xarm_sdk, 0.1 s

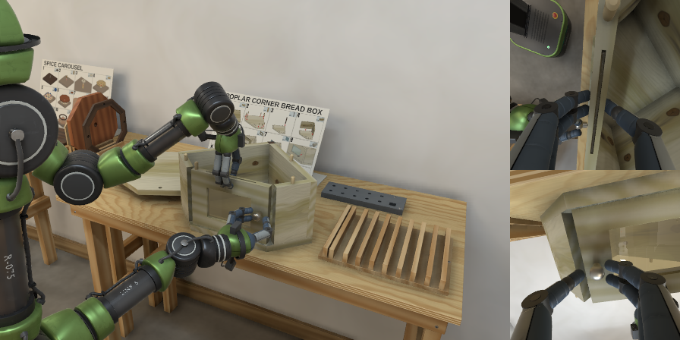R 611 -222 98, 96 27 -2, -27 96 7, 29, tips 0 -23 145, 12 22 146, -12 22 146. L 620 -117 165, 0 0 -100, 96 28 0, 14, tips 0 17 146, 12 -13 147, -12 -13 146. Base. Camera -91 -815 654, 69 59 -42, 66 -75 2
right.set_servo_cartesian([610.8, -222.4, 98.3, 103.5, 85.6, 119.3])
right.set_gripper_position(192)
right.move_thumb(0.0, -23.5, 145.1)
right.move_index(11.5, 22.0, 146.2)
right.move_middle(-11.5, 22.4, 146.5)
left.set_servo_cartesian([620.3, -117.0, 165.0, 180.0, -0.1, 106.3])
left.set_gripper_position(91)
left.move_thumb(0.0, 17.4, 145.5)
left.move_index(11.5, -13.2, 146.6)
left.move_middle(-11.5, -13.3, 145.9)
base.move(0.0, 0.0, 0.0)

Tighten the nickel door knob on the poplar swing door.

right.set_servo_cartesian([610.6, -220.5, 98.4, 267.8, 72.2, -76.1])
right.set_gripper_position(191)
right.move_thumb(0.0, -23.9, 145.1)
right.move_index(11.5, 22.1, 146.2)
right.move_middle(-11.5, 21.8, 146.4)
left.set_servo_cartesian([620.3, -117.0, 165.3, 180.0, 0.0, 106.3])
left.set_gripper_position(0)
left.move_thumb(0.0, 2.1, 140.1)
left.move_index(11.5, 0.7, 141.3)
left.move_middle(-11.5, 0.6, 139.9)
